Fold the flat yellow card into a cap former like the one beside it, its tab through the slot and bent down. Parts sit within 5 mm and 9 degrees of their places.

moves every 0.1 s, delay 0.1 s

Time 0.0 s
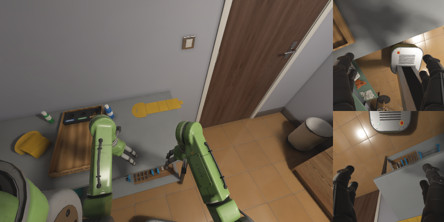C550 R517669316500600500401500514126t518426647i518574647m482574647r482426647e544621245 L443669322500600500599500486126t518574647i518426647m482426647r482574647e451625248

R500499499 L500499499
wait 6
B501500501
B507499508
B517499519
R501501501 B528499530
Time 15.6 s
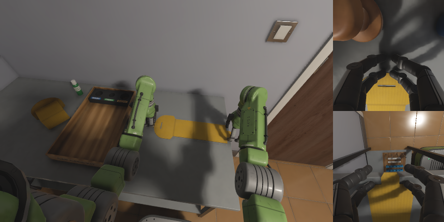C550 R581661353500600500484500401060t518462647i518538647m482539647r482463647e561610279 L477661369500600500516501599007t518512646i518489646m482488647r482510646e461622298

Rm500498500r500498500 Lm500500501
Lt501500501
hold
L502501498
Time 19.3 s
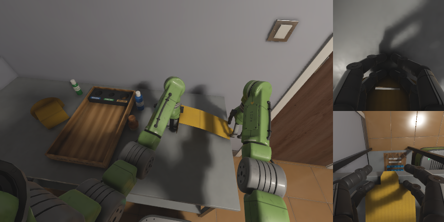C550 R582655354500600500484500401060t518462647i518538647m482537647r482462646e561607280 L506661365500600500516500599007t518511647i518488646m482489647r482511647e474617297

R485474502 Lr500502501
R481476503
R478479503
R477483503
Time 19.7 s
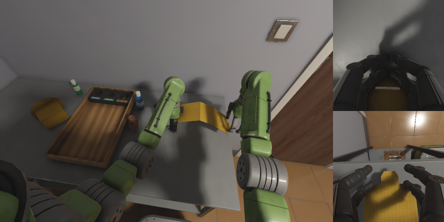C550 R576645355500600500484500401060t518462647i518538647m482538647r482462647e559601281 L506661365500600500516500599007t518511647i518488646m482489647r482511647e474617298

R475486503 Lm500499500
R475491503
R477501503 Lt500501500
R481512502 Lr500502500
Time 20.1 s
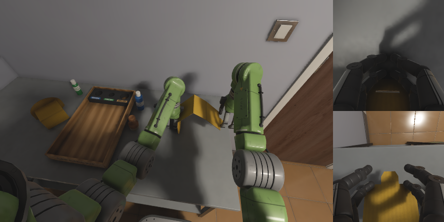C550 R565639356500600500484500401060t518462647i518538647m482538647r482462647e555598283 L506661365500600500516500599007t518511647i518488646m482488647r482511647e474617298

R487521501 Lm500501500
R493528500
R496532500500500502500r500500499
R498531499501500503500
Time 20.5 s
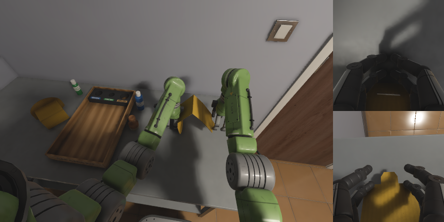C550 R560648357500600500484500401060t518462647i518538647m482538647r482462647e553603283 L506661365500600500516500599007t518511647i518488646m482489647r482512647e474617297

R502525498501500500500
R505518498500500499500
R504512499501500503500 Lm500499500
R502506499502500507500
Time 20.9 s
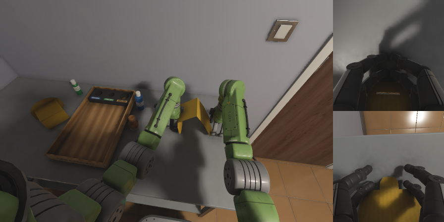C550 R560659357499600500484500401060t518462647i518538647m482538647r482462646e553610281 L506661365500600500516500599007t518511647i518488646m482489647r482512647e474617298

R497496499501500505500
R493488500500500503500
R494485501501500506500r500500501 Lr500500501
R496487500502500508500
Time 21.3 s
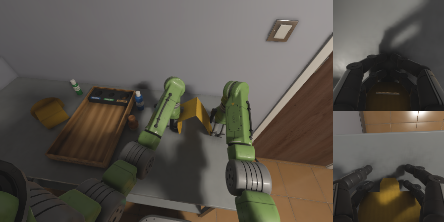C550 R559658357491600501484500401060t518462647i518538647m482538647r482462646e554610281 L506661365500600500516500599007t518511646i518488646m482489646r482512646e474617298

R495488500501500505500
R492487500500500500500
R488481501499500493500 L498500498499500498500
R485476502498500487500 L497498498499500497500t501501500
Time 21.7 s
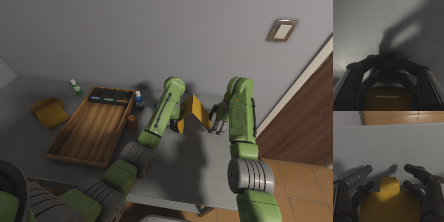C550 R556653358485599503484500401060t518462647i518538647m482538647r482462647e555608281 L506661365500600500516500599007t518511647i518488646m482488646r482511647e474617297

R482476502498500488500 L497498499500500497500
R479480502498500492500 L498498499500500498500r500499499
R477487502499500495500 L499498499499500497500t500499500
R475493502499500497500 L499498499499500496500t499499500
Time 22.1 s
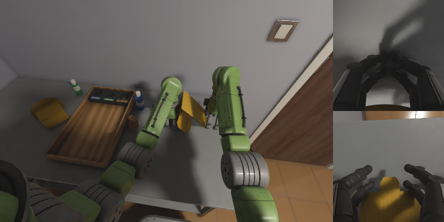C550 R550643359501600500484500401060t518462647i518538647m482538647r482462647e549601284 L505660365505600499516500599008t519512647i518488646m482488646r482512647e472617297

R469494504499500497500 L498498499499500493500
R466491504500500496500 L497498500499500491500
R473486503500500495500 L497498500499500492500
R483485501500500496500 L497497499499500492500
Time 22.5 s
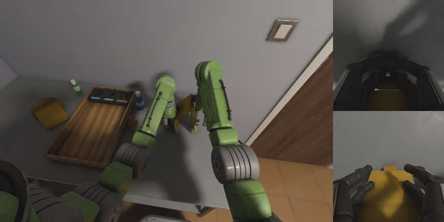C550 R537640361507600499484500401060t518462647i518538647m482538647r482462647e541598287 L505660365515599497516500599007t518511647i518488646m482488646r482511646e469618297

R496496500 L497498499499500491500
R504508498 L496498500499500491500
R504512498 L496499500498500492500
R501510499 L496499500498500493500
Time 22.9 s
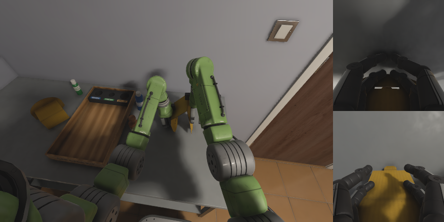C550 R534639361510599499484500401060t518462647i518538647m482538647r482462647e539596288 L504659365527596496516500599007t518511646i518488646m482488646r482511646e465619297

R500507499 L497499499499500496500
R499504499
hold
L500499499
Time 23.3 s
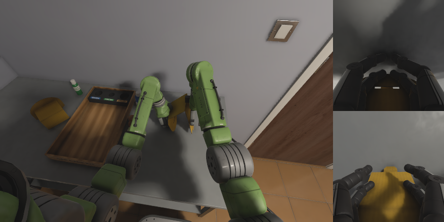C550 R534642361510599499484500401060t518462647i518538647m482538647r482462647e539599288 L503659365534594494516501599007t518511646i518488646m482488646r482511646e463620297

hold
hold
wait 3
L501499500
hold
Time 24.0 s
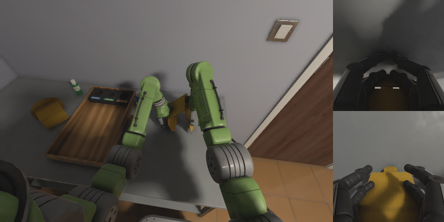C550 R534642361510599499484500401060t518462647i518538647m482538647r482462647e539599288 L503659366534594494516501599007t518511646i518488646m482488646r482511646e463620297

hold
Rr500500499 L499500499
R501500498500500501500 L496499499501500502500m500501500
R502502498500500502500 L492499500501500504500
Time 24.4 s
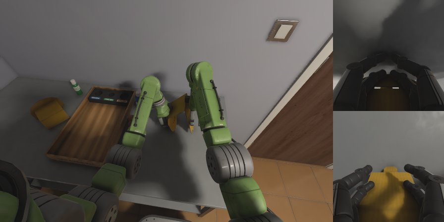C550 R534642361510599499484500401060t518462647i518538647m482538647r482462647e539599288 L503659366533594494516501599007t518511646i518488646m482488646r482511646e463619297

R504503498500500502500 L489499500501500506500
R506503497500500502500 L486499501501500508500
R507503497501500503500 L483500501502500510500
R508503497501500504500 L482500501502500511500
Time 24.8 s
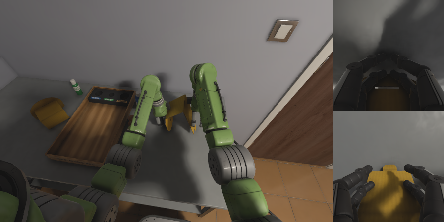C550 R536644361507600499484500401060t518462647i518538647m482538647r482462646e541600287 L497659367524597496516501599007t518511647i518488646m482489646r482511646e463619297

R509503497501500505500 L482501501502500512500
R510503498501500504500 L483501502502500511500m500499500
R510504498 L483501502501500510500
R509502498500500501500 L483501502501500508500
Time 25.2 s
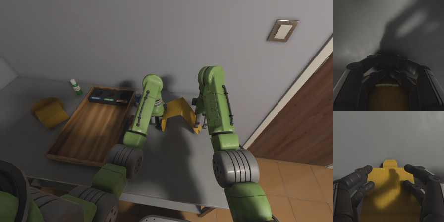C550 R539646360501600500484500401060t518462647i518538647m482538647r482462646e544603285 L488660368507600499516500599007t518511647i518488646m482489646r482511646e464619297

R509501497 L484501501501500505500
R511499497 L485500501501500503500
R512497497 L489500500
R513495497 L494500500
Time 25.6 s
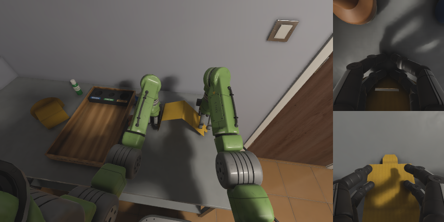C550 R544646359500600500484500401060t518462647i518538647m482538647r482462646e546603285 L482661369500600500516500599007t518511647i518488646m482488646r482511646e463619297

R513493497 L497500500
R511492497 L498499499
R506494498
hold
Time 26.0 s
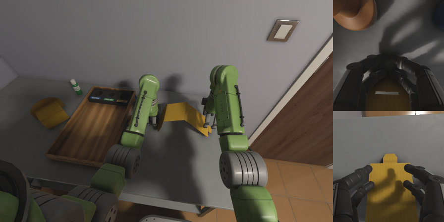C550 R549643359500600500484500401060t518462647i518538647m482538647r482462646e548602284 L480661369500600500516500599007t518511646i518488646m482488646r482511646e462619297

hold
hold
R493487499
R485474500e494477503 Le500501501
R477466501e491469505 Le500502502
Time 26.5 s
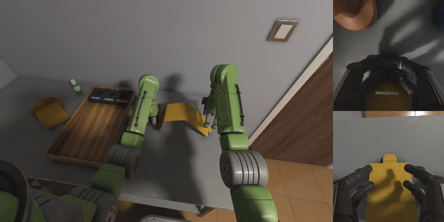C550 R548641358500600500484500401060t518462647i518538647m482538647r482462646e548600284 L480661369500600500516500599007t518511646i518488646m482488646r482511646e462619297

R470465503
R464469504
R459475505
R456486506
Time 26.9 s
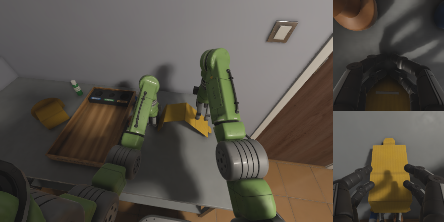C550 R535628360500600500484500401060t518462647i518538647m482538647r482462646e543589287 L480662369500600500516500599007t518511646i518488646m482488646r482511646e462621297

R455496506
R461504505
R470509503
R483511501e492505503 Le500501501
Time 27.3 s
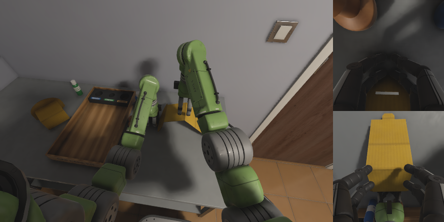C550 R517625363501600500484500401060t518462647i518538647m482538647r482462646e534586292 L480662369500600500516500599007t518511646i518488646m482488646r482511646e463621297

R495511499e498505501
R506510497e504507499
R514510497e507508498
R518511496e509510497
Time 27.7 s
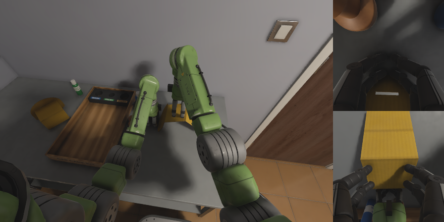C550 R513630364500600500484500401060t518462647i518538647m482538647r482462646e532588292 L480661369500600500516500599007t518511646i518488646m482488646r482511646e463621297

R519514496e510511495
R518517496 L499499499
R516520496 L498499499
R514522497 L497499499
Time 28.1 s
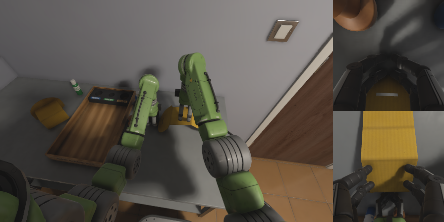C550 R521636363500600500484500401060t518462647i518538647m482538647r482462646e536593289 L480661369500600500516500599007t518511646i518488646m482488646r482511646e462621297

R511523497 L496498499
R509524497 L496498499
R507525498 L496499499
R504525499 L497499500
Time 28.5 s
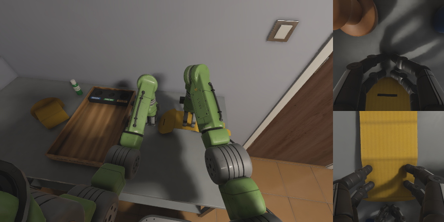C550 R526647362500600500484500401060t518462647i518538647m482538647r482462646e539600287 L478661369500600500516500599007t518511646i518488646m482488646r482511646e462621297

R502524498 L497499500
R501520498
R501517499
R500513499 L501499498
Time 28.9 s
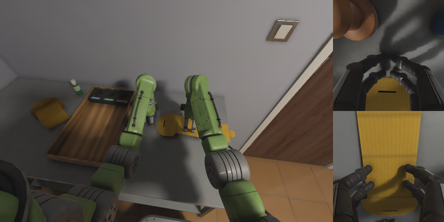C550 R527657361500600500484500401060t518462647i518538647m482538647r482462646e539606286 L477661369500600500516500599007t518511646i518488646m482488646r482511646e461621297

R500510499
R500506499 L501500499
hold
hold
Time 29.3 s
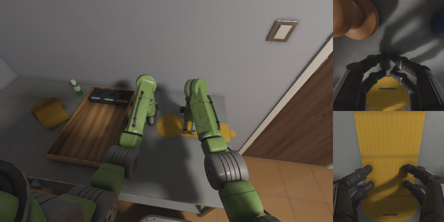C550 R527661362500600500484500401061t518462647i518538646m482538646r482462646e539608287 L477661370500600500516500599007t518511646i518488646m482488646r482511646e461621298

Rr500500501
Rm500499500
Rr500499501 L502500499
L506502499500501500500
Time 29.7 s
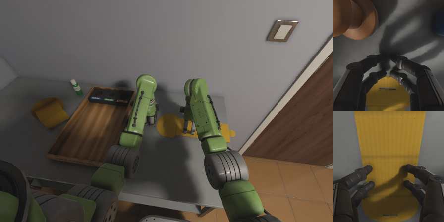C550 R527661362500600500484500401061t518462647i518539646m482539646r482463646e539608287 L477661370500600500516500599007t518511646i518488646m482488646r482511646e461621298

L508502499
Ri500499500m500498500 L507502498
L505500498
L503495499
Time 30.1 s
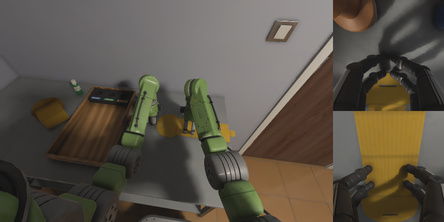C550 R527661362500600500484500401061t518462647i518539646m482539646r482463646e540608287 L480661370500600500517500599006t518511646i518489646m482489646r482511646e463621298

Ri500498501r500498501 L504488499t500501501m500500501r500501501
L506481499t500501500
L508476498
L511473498
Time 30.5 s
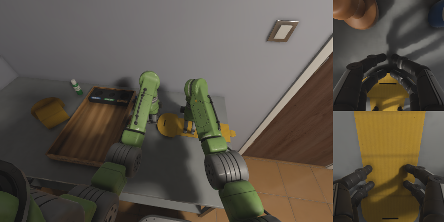C550 R527661362500600500484500401060t518462647i518538647m482537646r482462647e540608286 L481655369500600500517500599007t518512647i518488646m482489647r482511647e463618298

Rm500501500 L515472497
Rm500501500r500499500 L519473496499501498500m500499500r500501500
L523476496499501497500
L524480496499500496500
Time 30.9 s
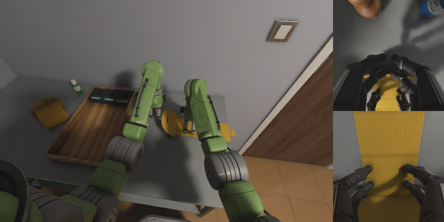C550 R527661362500600500484500401060t518462647i518537647m482538646r482461647e540608287 L487644368502600499517500599008t518512646i518488646m482489647r482511647e466610300

L526483495499500496500
Ri500500501 L528487494499500495500
L523492495
L511497497
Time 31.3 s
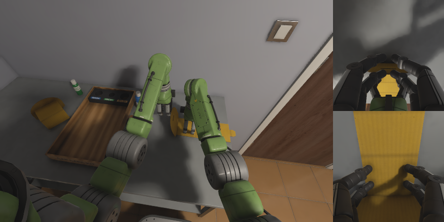C550 R527661362500600500484500401060t518462647i518537647m482538646r482461647e540608287 L499637366508600498517500599008t518512646i518488646m482489647r482511646e469603300

Ri500501500 L503500499500500499500
Rr500500501
Rr500500501
Rr500500501 L496502500500500501500
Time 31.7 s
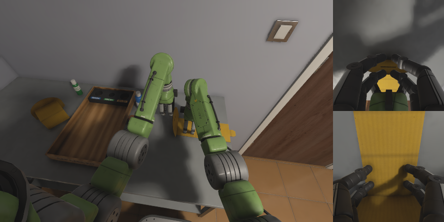C550 R527661362500600500484500401060t518462647i518538646m482538646r482462647e540608287 L500636366509600498517500599008t518512646i518488646m482489647r482511646e470602300

R500504498500501500500r500499500 L488504502500500503500m500499500
Rr500500499e500503500 L481508503501500505500e495500499
Ri500501501r500500499 L476512504501500505500e493503498
Rr500501500 L475517504501500504500e492507498
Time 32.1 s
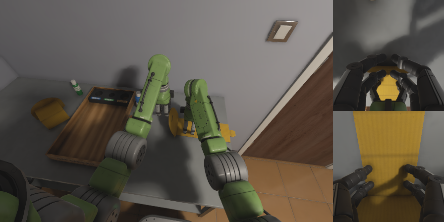C550 R527661362500600500484500401060t518462647i518537646m482538646r482462646e539609286 L494639367504600499517500599008t518512646i518488646m482488646r482511646e468603300

R500504498m500500501 L477520503501500503500e492508497
R500503498i500502501 L481519502500500503500e493508498
R500500497 L486517501t500499500e495509499
R500495498 L491512501e496508499
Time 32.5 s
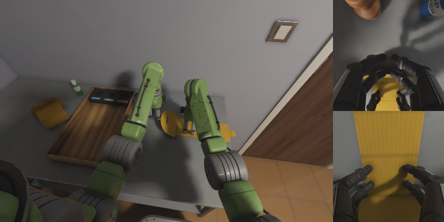C550 R527661362500600500484500401059t518462647i518537647m482538647r482462646e540608287 L485647369500600499517501599008t518512646i518488646m482488646r482512647e465606298

R501488499 L495505500m500501500e498504500
R505480498 Le499500499
R510475496i500499500 Lr500499500
R509479496
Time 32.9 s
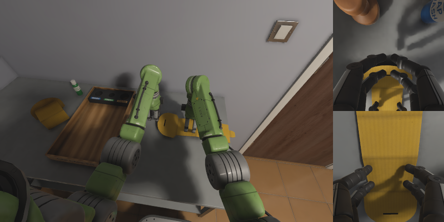C550 R529655361500600500483500401061t518462647i518539647m482538647r482462647e540607286 L483650369500600499517501599007t518511646i518488646m482489646r482512647e464608297

R505490498 L500499499
hold
hold
R500499499
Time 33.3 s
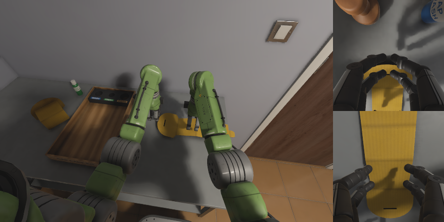C550 R530651361500600500483500401060t518462647i518538647m482538647r482462647e541604286 L483650369500600499517501599007t518511646i518488646m482489646r482511647e464608297

R508497497
R522494494 L500499498
R536492492
R546493491
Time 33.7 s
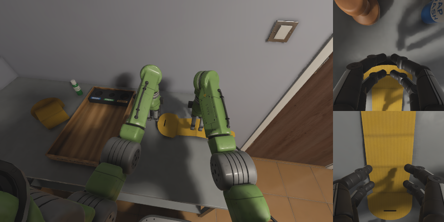C550 R537650360500600501483500401060t518462647i518538647m482538647r482462647e543604284 L483650369500600499517501599007t518511646i518488646m482489646r482511647e464608297

R551496491
R552500490
R551503490 L498500499
R549506491 L495501500
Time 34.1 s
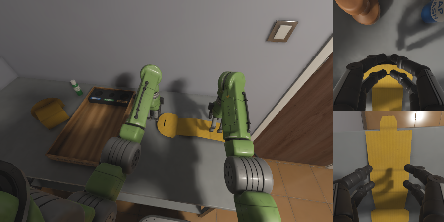C550 R559649356499600500483500401060t518462647i518538647m482538647r482462647e551604281 L483650369500600499517501599007t518511646i518488646m482489646r482511647e464608297

R546509492 L492503500
R543513492 L491506500
R535515493 L493510500
R526516494 L497512500
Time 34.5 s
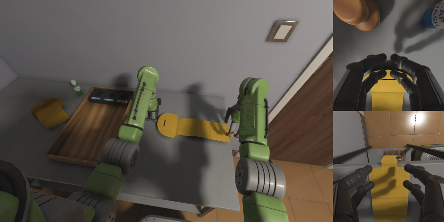C550 R579654353499600500483500401060t518462647i518538647m482538647r482462647e559605279 L479652369500600499517501599007t518511646i518488646m482489646r482511647e462609297

R516516496 L500511499
R507516498 L500508498
R501512499 L500505498
R499505499
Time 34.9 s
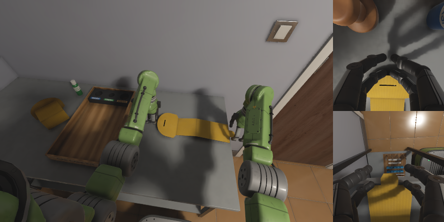C550 R585661351500600500483500401060t518462647i518538647m482538647r482462647e562609278 L479657369500600499517501599007t518511646i518488646m482489646r482511647e462612297

hold
L500499499
hold
R499499499
R498498499
R496498499 L500500499
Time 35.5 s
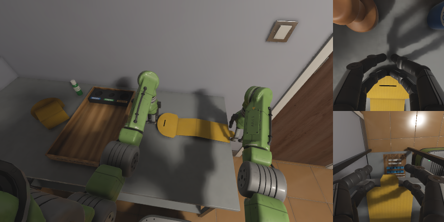C550 R585662351500600500483500401060t518462647i518538647m482538647r482462647e562610278 L479657369500600499517501599007t518511646i518488646m482489646r482511647e462612296

R494498499500501500500m500500499
R491498500e498496502 Le500501501
R489499501m500501499
R488499500
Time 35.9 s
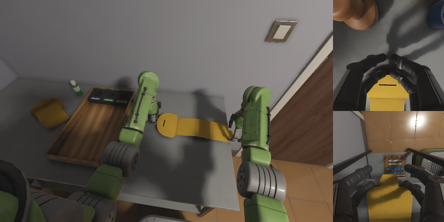C550 R583662352501600500484501401060t518462647i518538647m482538647r482462647e560609278 L479657369500600499517501599007t518511646i518488646m482489646r482511647e461613296

R488500500
L498496499
L500489499
L504483499
